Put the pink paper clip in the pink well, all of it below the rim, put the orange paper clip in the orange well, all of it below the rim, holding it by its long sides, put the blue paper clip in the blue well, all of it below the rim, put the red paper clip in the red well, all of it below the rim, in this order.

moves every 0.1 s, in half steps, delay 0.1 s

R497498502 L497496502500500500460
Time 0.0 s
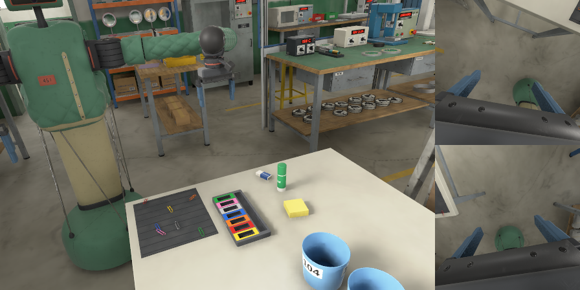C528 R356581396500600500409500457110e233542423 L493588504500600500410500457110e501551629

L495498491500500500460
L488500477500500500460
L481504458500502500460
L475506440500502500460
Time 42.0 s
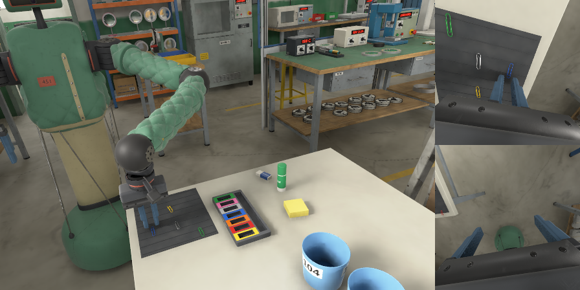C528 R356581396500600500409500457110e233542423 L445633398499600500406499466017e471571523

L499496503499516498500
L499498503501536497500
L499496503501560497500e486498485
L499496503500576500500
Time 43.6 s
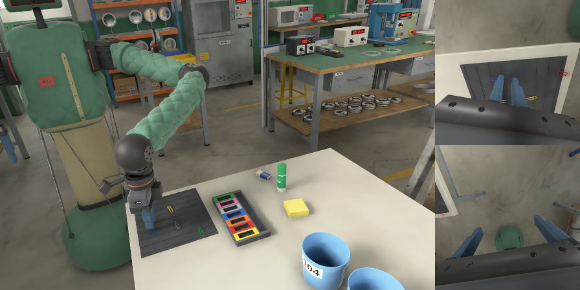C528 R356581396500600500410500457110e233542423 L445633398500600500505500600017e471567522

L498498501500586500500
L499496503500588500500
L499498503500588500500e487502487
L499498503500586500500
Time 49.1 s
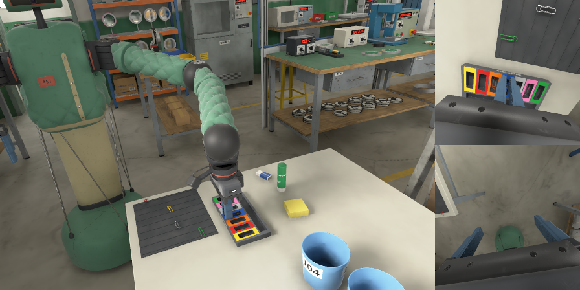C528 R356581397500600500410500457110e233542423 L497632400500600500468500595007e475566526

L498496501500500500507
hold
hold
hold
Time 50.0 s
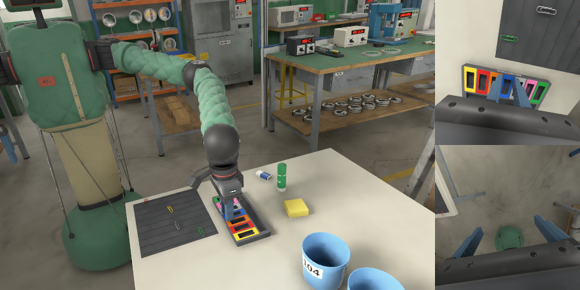C528 R356581396500600500410500457110e233542423 L496630400500600500463500593026e476565527

L437478524500444500500e505498509
L416486531500438500500
L401492537501436502500
L393496540501436502500
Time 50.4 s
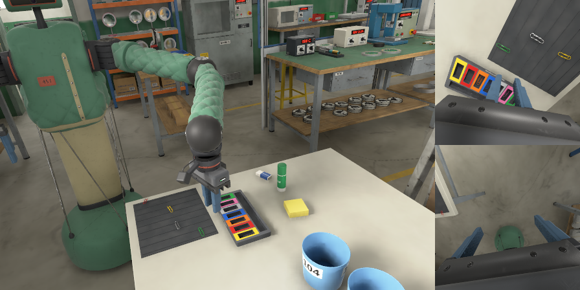C528 R356581397500600500409500457110e233542423 L482627405501600500430501571026e480565534

L393498540501436502500
L390498539500436500500e500514504
L391498541500436500500e499512503
L395498539501436502500e495514496
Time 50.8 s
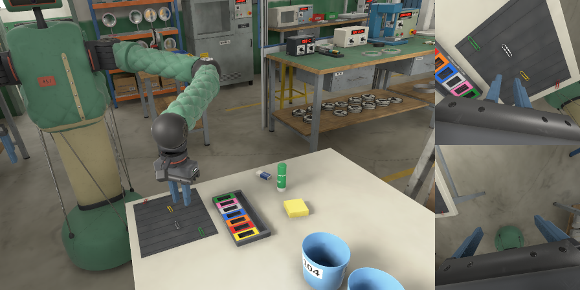C528 R356581396500600500410500457110e233542423 L463627412501600500408501538026e483566538

L396502538501436502500e492518491
L408508533501436502500e489522486
L428518528501440502500e489524486
L454526517501448502500
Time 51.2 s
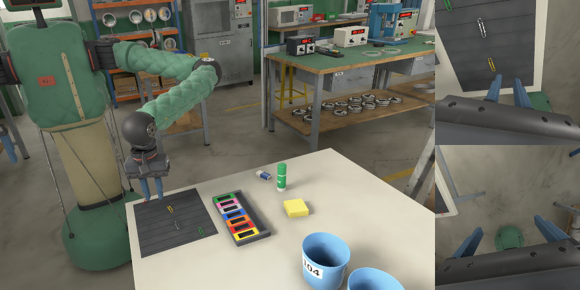C528 R356581396500600500410500457110e233542423 L441628420501600500401500488026e483569540

L477526509501464502500
L491518505500480500500
hold
L498496501498498501500
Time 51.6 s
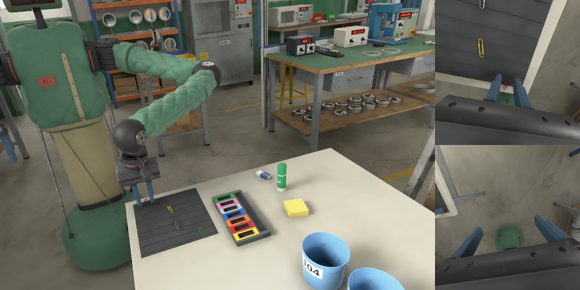C528 R356581396500600500410500457110e233542423 L436633422500600500406500466026e483571540

hold
hold
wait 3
L500498500
hold
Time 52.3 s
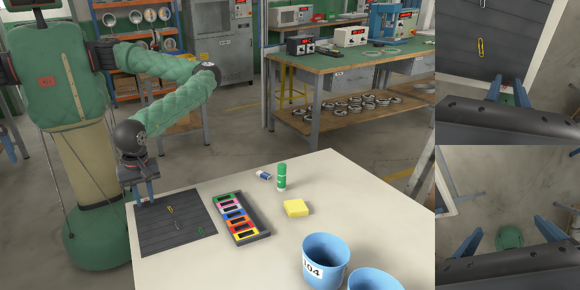C528 R356581396500600500409500457110e233542423 L436633421500600500406500465026e483572540

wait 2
L499498503
L500500504502502499500
L502504503
L501506502
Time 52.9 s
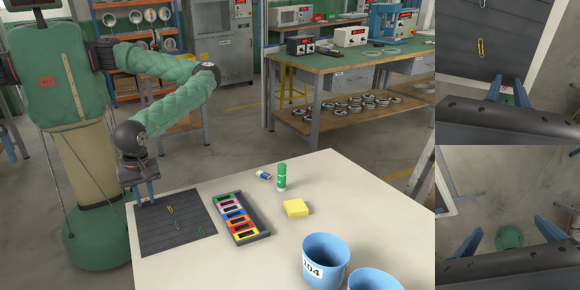C528 R356581396500600500410500457110e233542423 L437634422500600500406500466026e483572540

L498508501
L498508501
hold
L499496503
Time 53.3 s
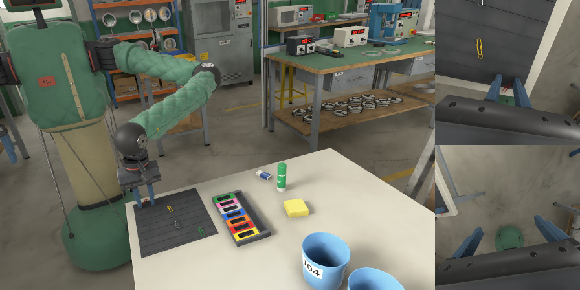C528 R356581397500600500410500457110e233542423 L437635421500600500406500466026e483572539

hold
hold
hold
hold
hold
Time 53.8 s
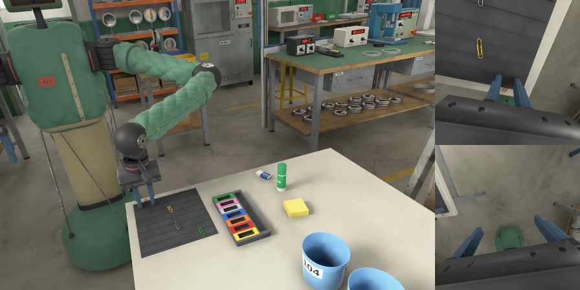C528 R356581396500600500409500457110e233543423 L437635422500600501406500466026e483572540

L498498501500500500497
L499498503500500500496
hold
L499496503500500500497
hold
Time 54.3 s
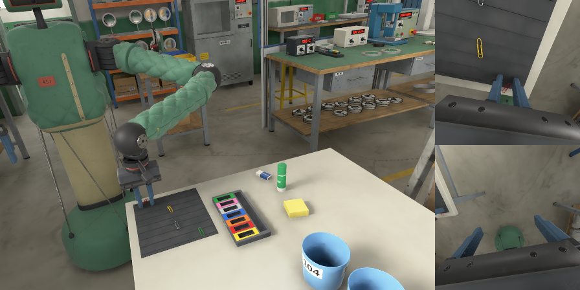C528 R356581396500600500409500457110e233543423 L437635422500600501406500466019e483572540

L498496501500500500497
hold
L499498503500500500497
hold
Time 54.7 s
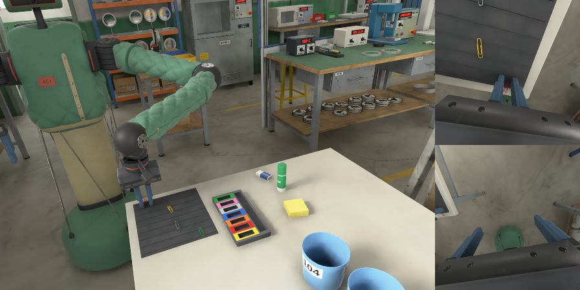C528 R356581396500600500410500457110e233543423 L437635422500600501406500466013e483572540

L499498503499500498497
hold
L498496501500500500497
hold
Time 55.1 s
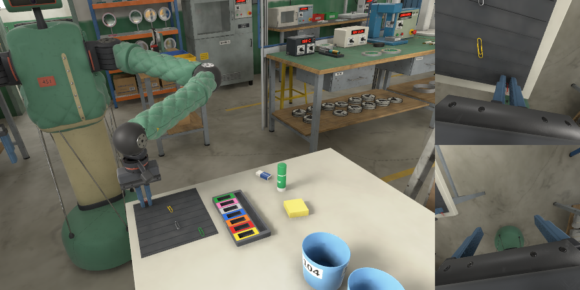C528 R356581396500600500410500457110e233543423 L437635422501600500406501466005e483572540

L498496501500500500503
L501498502
hold
hold
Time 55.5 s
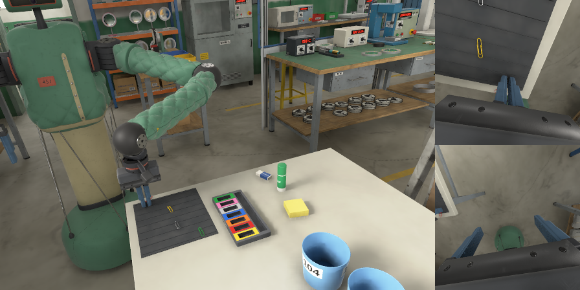C528 R356581396500600500410500457110e233543423 L437635422501600500406501466005e483572540

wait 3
L498496501500500500510
hold
hold
L499498503
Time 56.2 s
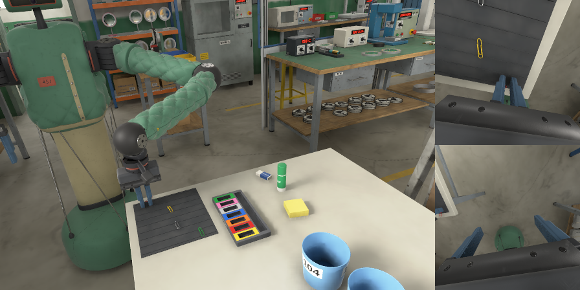C528 R356581396500600500410500457110e233543423 L437635421500600501406501466015e483572539

hold
hold
L499490503498500501500
L499484503498502501500
L499484503498516501500
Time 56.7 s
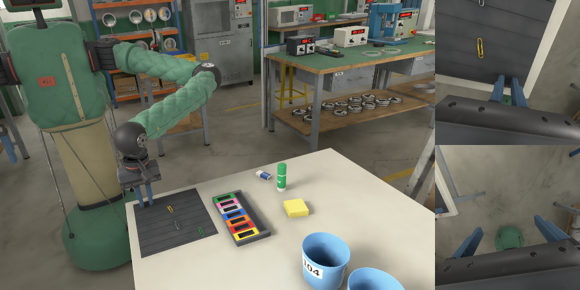C528 R356581396500600500410500457110e233543423 L437634422500600500406500466015e483572540

L498490501500536500515
L499492503500560500500
L499492506500578500500e495496491
L500492507500586500500e496490490
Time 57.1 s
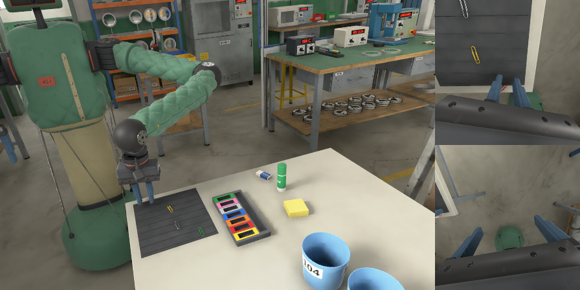C528 R356581396500600500410500457110e233543423 L437633422500600500400500497030e483572540

L498492508499586498500
L499494510499586498500
L500494512500586500500
L501496513500586500500e498498497
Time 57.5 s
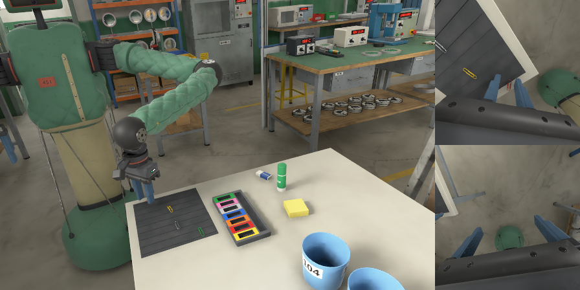C528 R356581396500600500410500457110e233543423 L437632424500600499421500562030e484569542

L499496514500588500500e498496497
L498496513500588500500e498498497
L498496513500588500500e497502495
L498498513500588500500e498502497
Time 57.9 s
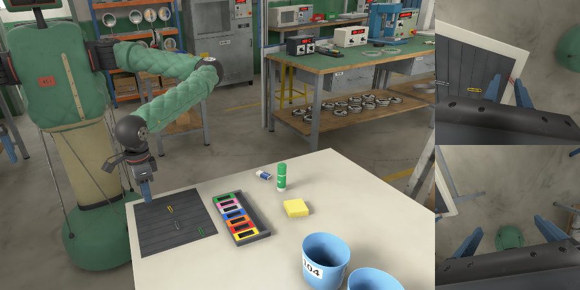C528 R356581396500600500410500457110e233542423 L437632426500600500466500594030e485568543

L498496513500586500500e498500497
L499498514500588500500e498500497
L500498512499588498500e498500497
L499498510499588498500e497502495
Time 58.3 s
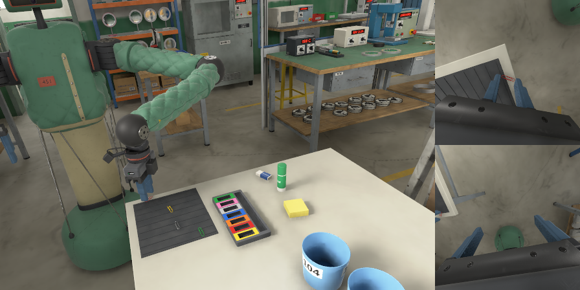C528 R356581396500600500410500457110e233542423 L437632428500600500535500594030e486566545

L499498510500586500500e497504495
L501500509500586500500e496504493
L500502507500584500500e496504493
L498502504500572500500
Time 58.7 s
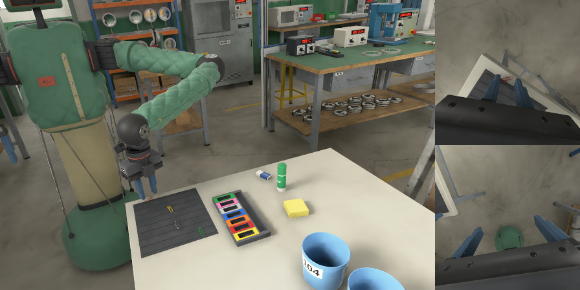C528 R356581396500600500409500457110e233542423 L437632430500600500583500556030e487565546

L498502504500552500500
L498498501500528500500
hold
L498496501
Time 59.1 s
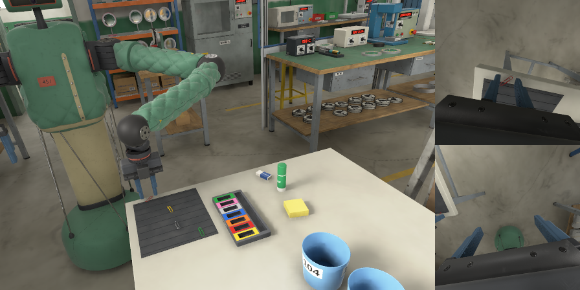C528 R356581396500600500410500457110e233543423 L437633430500600500594500534030e487565546

hold
L499498503
L498500501
L498504501
L498506501
L498508501
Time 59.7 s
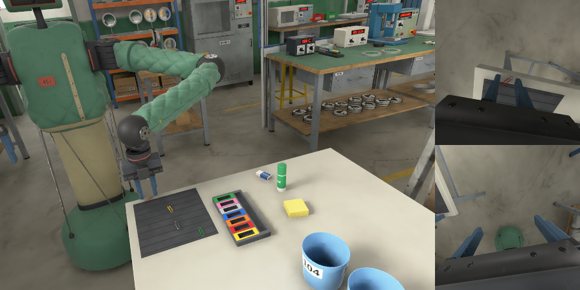C528 R356581396500600500410500457110e233543423 L437634430500600500594500535030e487566546

L498508501
L498508501
L499504503
L499496503
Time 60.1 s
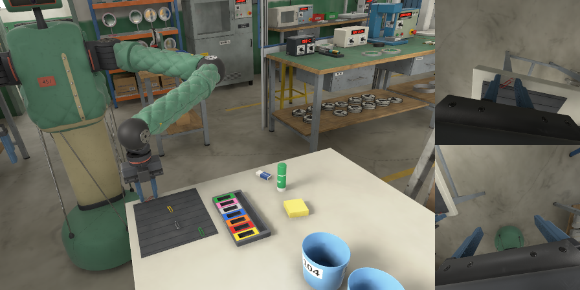C528 R356581397500600500410500457110e233542423 L437636430500600500594500535031e487567546

hold
hold
hold
hold
